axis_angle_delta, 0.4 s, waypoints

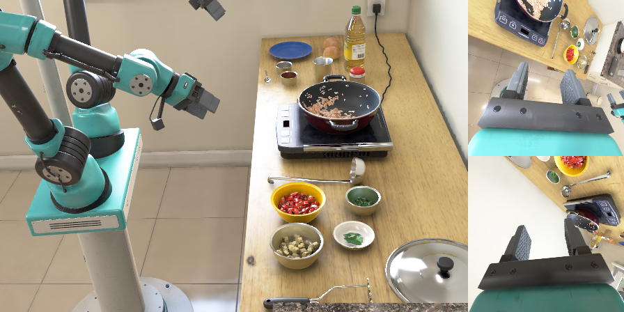R 442 -289 409, 77 2 -64, -50 64 -58, 58. L 475 242 462, 61 -31 -73, 7 -89 44, 56. Camera 535 -1554 1098, -2 83 -55, 100 -2 -8

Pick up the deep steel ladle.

right position: 4.1 -2.6 -2.6; rotation: -0.79 -0.29 0.53 12.6; gripper: 2.4
left position: 4.5 -5.0 -1.6; rotation: -0.74 0.31 0.60 37.9; gripper: 4.4
